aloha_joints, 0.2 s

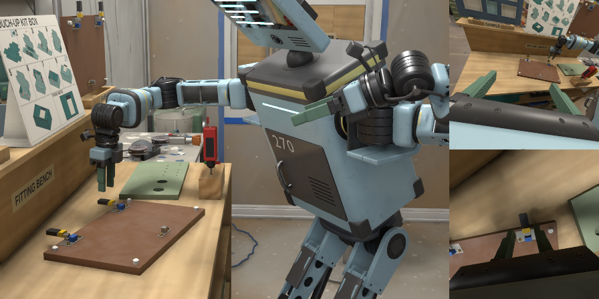R joints 108 59 -89 98 82 -85 87, 522 -362 89, 5 -5 -100, -74 -68 0, 38. L joints 110 117 -57 135 146 -49 -34, 330 332 397, 61 -69 -39, -75 -66 -1, 110. Torso joints 429. Base. Camera 1000 1214 600, -47 -85 -24, -87 49 0
[1.914, 2.050, -0.987, 2.360, 2.551, -0.858, -0.600, 1.00, 1.881, 1.024, -1.557, 1.702, 1.430, -1.491, 1.513, 0.35, 0.429, 0.000, 0.000, 0.000]

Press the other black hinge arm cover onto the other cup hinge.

[1.915, 2.051, -0.987, 2.360, 2.551, -0.858, -0.600, 1.00, 1.908, 1.041, -1.543, 1.890, 1.395, -1.544, 1.624, 0.44, 0.429, 0.000, 0.000, 0.000]
